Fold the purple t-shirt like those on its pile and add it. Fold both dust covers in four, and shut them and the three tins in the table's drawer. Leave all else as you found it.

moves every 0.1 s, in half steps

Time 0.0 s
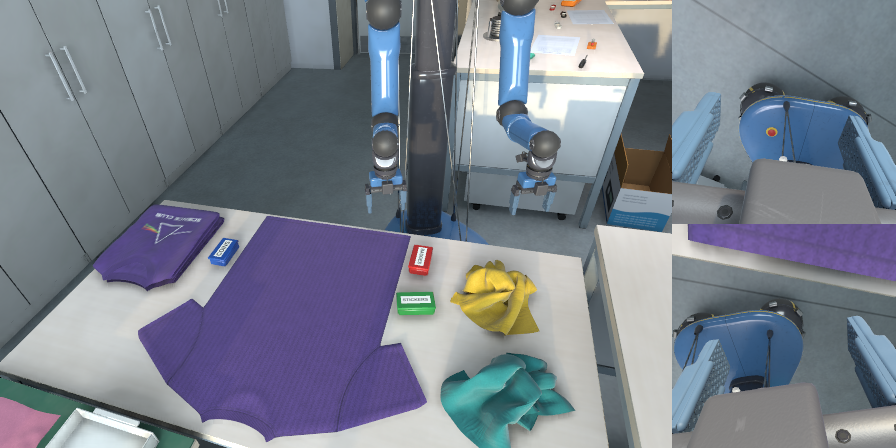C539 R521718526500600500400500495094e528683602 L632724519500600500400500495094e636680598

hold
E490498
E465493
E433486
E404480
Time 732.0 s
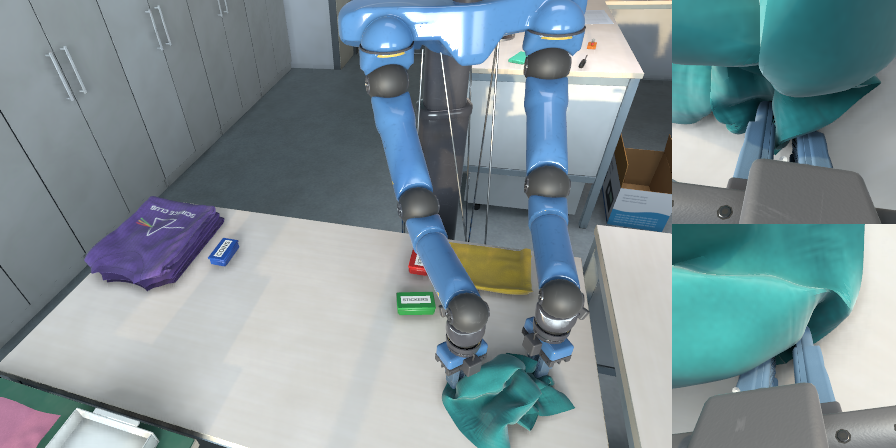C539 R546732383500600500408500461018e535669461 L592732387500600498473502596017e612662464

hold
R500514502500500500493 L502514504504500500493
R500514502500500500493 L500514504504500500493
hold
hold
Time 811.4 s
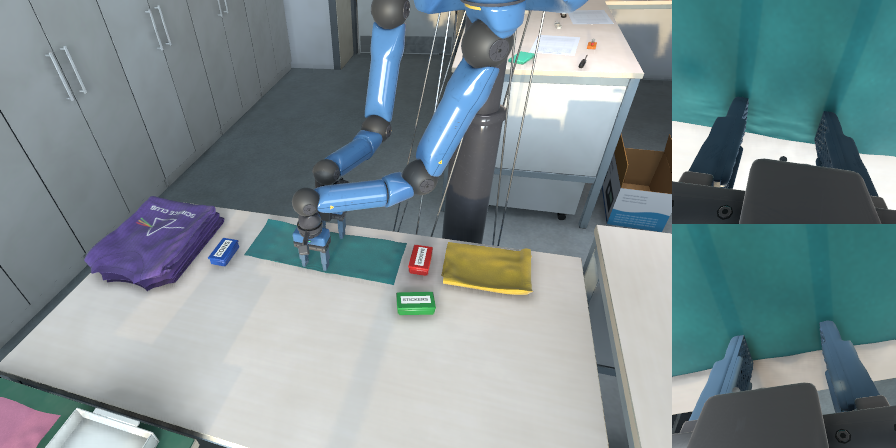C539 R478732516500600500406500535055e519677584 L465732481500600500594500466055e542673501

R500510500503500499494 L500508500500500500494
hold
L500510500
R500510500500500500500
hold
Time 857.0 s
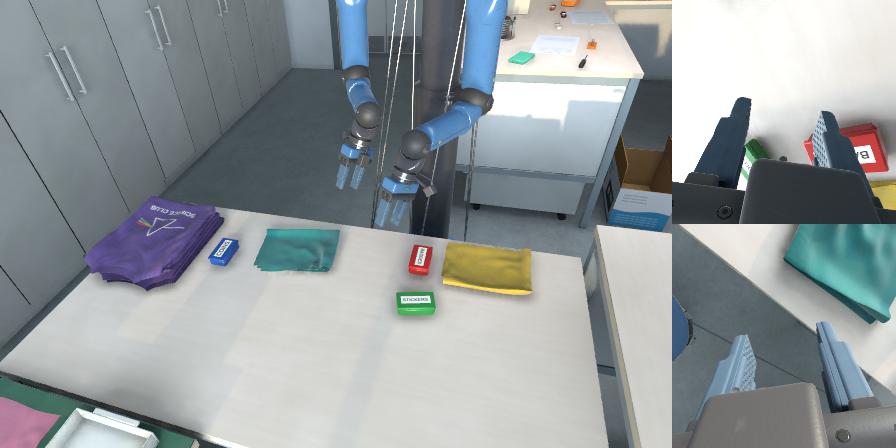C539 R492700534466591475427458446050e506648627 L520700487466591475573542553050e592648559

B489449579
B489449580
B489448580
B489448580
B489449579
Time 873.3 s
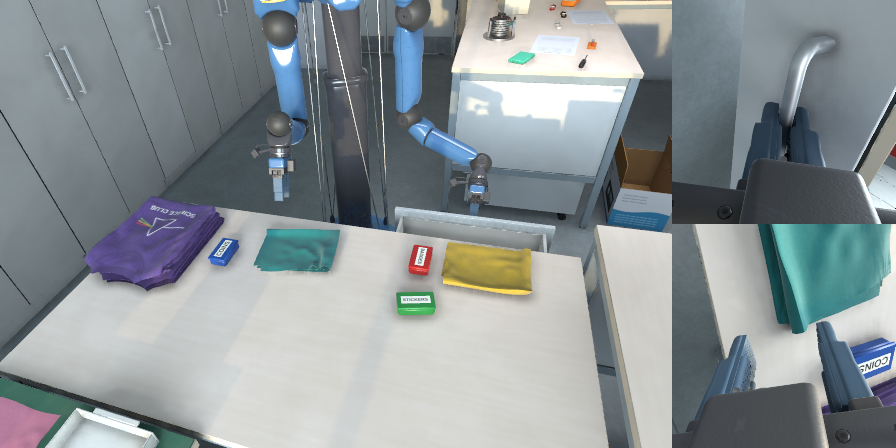C539 R439706534493591460483459410050e447691628 L597755542473557423482418446010e553691632

hold
hold
L503500506
L503500510
L505500512
L505500514
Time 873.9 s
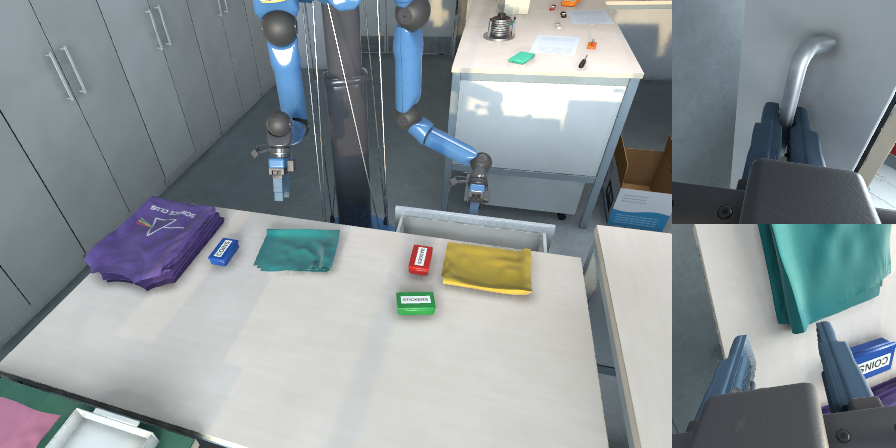C539 R439706534493591460483459410050e447691628 L597755544473557423482418446010e553691632

L507500517
L507500517
L507500517
L507500517
L505500516
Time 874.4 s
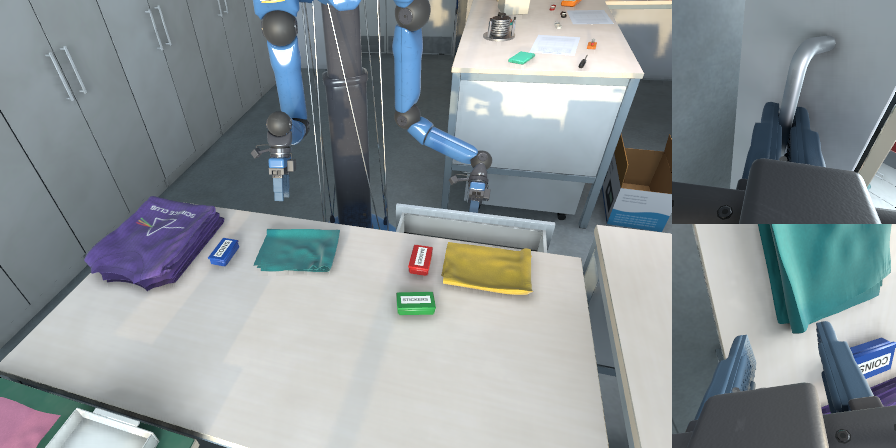C539 R439706534493591460483459410050e447691628 L598755547473557423482418446010e552691633

L505500514
L505500514
L507500517
L507500517
L507500517
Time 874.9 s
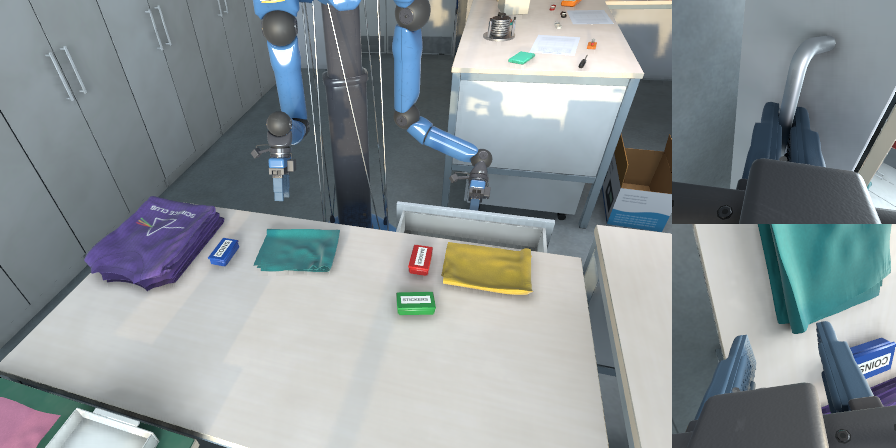C539 R439706534493591460483459410050e447691628 L599755550473557423482418446010e551691633

L507500515
L507500515
L507500517
L507500517
L507500515
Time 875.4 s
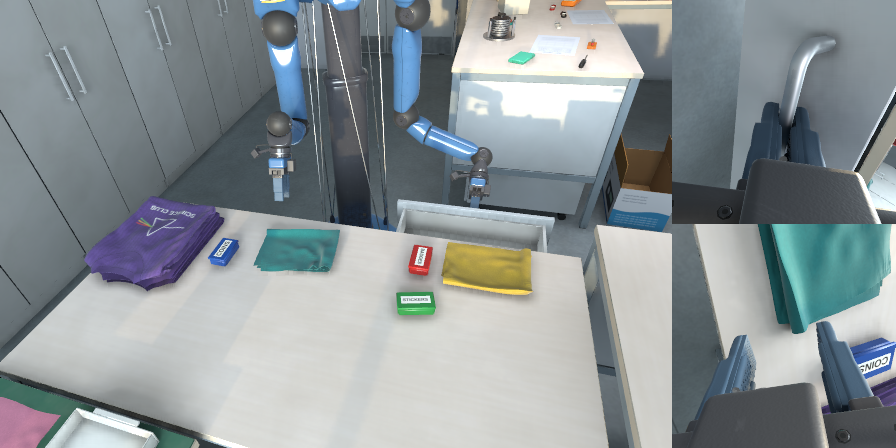C539 R439706534493591460483459410050e447691628 L600755553473557423482418446010e551691633

L507500515
L507500515
L507500515
L507500517
L507500517
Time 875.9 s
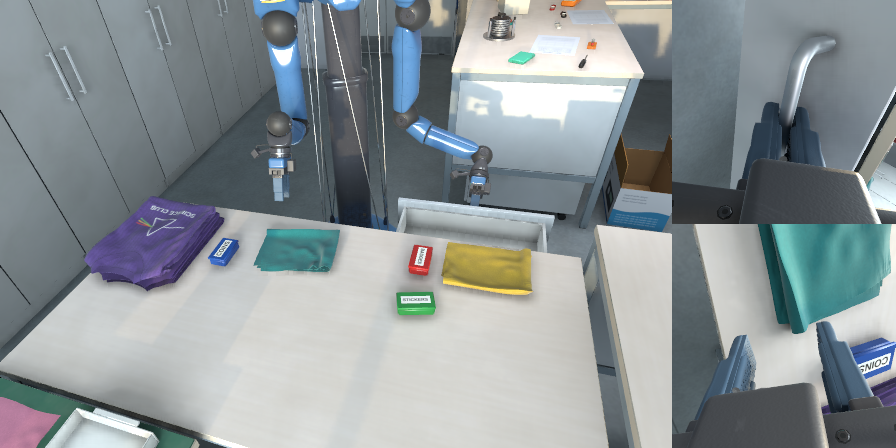C539 R439706534493591460483459410050e447691628 L601755556473557423482418446010e550691633

L507500517
L507500515
L507500515
L507500517
L507500517
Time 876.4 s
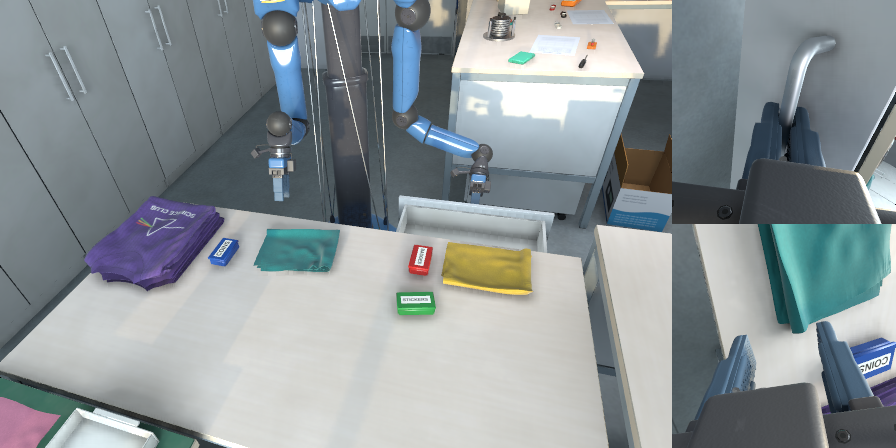C539 R439706534493591460483459410050e447691628 L602755559473557423482418446010e550691633

L507500515
L507500515
L507500517
L507500517
L507500515
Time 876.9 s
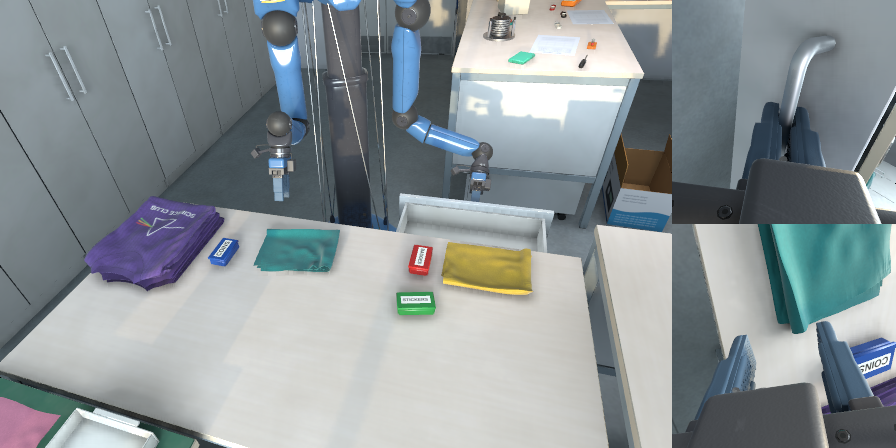C539 R439706534493591460483459410050e447691628 L603755562473557423482418446010e550691633

L507500515
L507500515
L507500515
L507500517
L507500517
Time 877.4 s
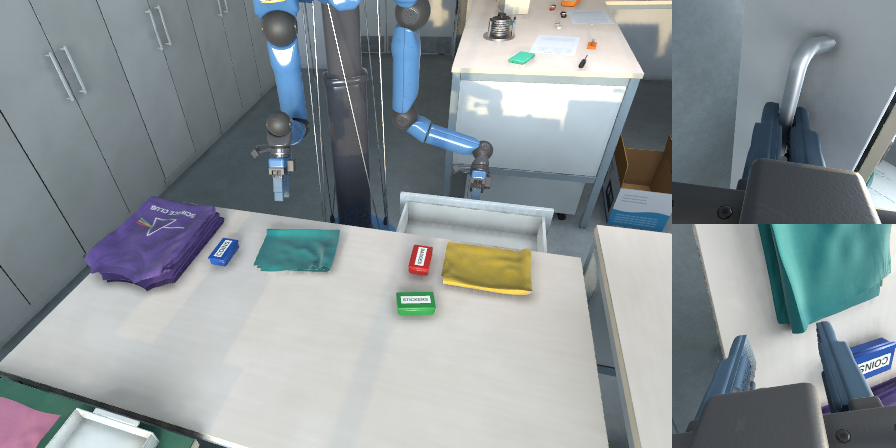C539 R439706534493591460483459410050e447691628 L604755565473557423482418446010e550691633

L507500515
L507500515
L507500517
L507500517
L507500515
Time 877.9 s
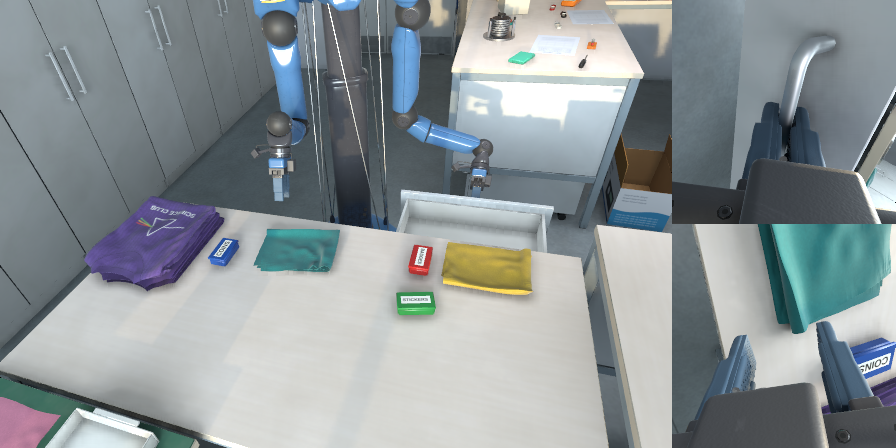C539 R439706534493591460483459410050e447691628 L605755568473557423482418446010e550691632

L507500515
L507500515
L507500517
L509500517
L507500517
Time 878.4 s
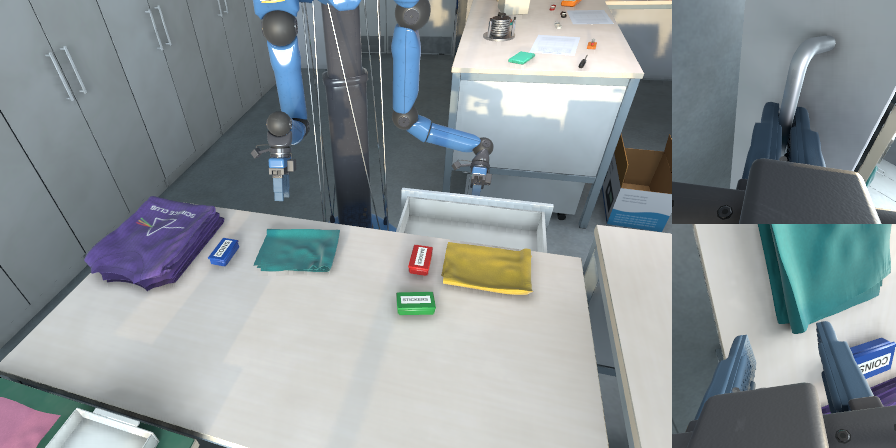C539 R439706534493591460483459410050e447691628 L606755571473557423482418446010e550691632

L507500515
L507500515
L507500515
L507500515
L509500517
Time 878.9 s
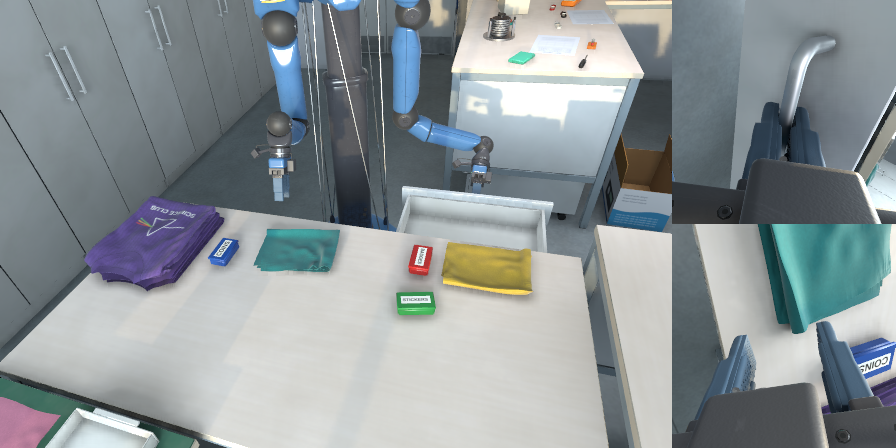C539 R439706534493591460483459410050e447691628 L607755573473557423482418446010e550691632

L509500517
L507500515
L507500515
L509500515
L509500515
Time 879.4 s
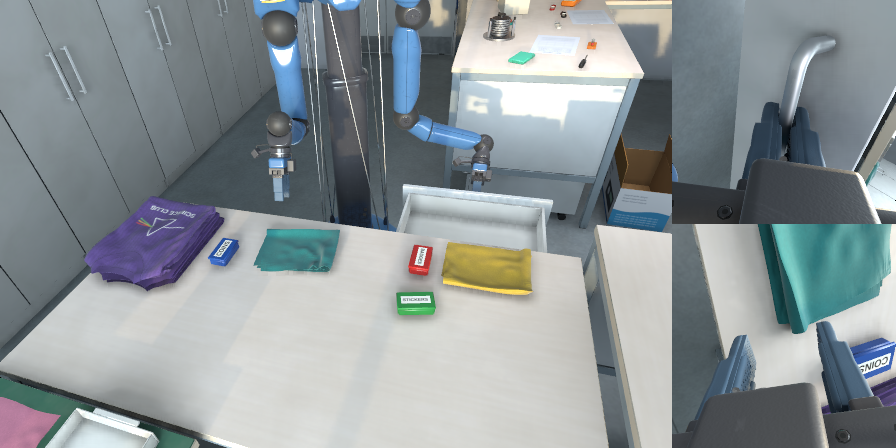C539 R439706534493591460483459410050e447691628 L608755576473557423482418446010e551691632

L509500515
L509500517
L509500517
L509500515
L509500515
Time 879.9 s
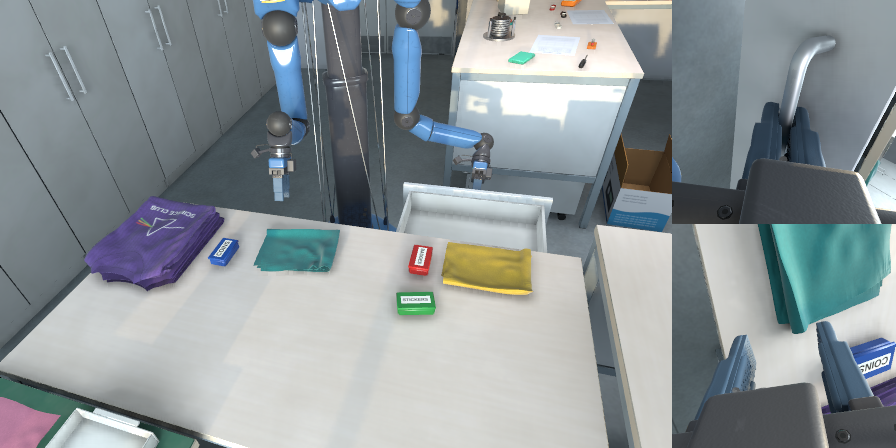C539 R439706534493591460483459410050e447691628 L609755579473557423482418446010e551691631

L509500515
L509500515
L509500515
L509500515
L509500515
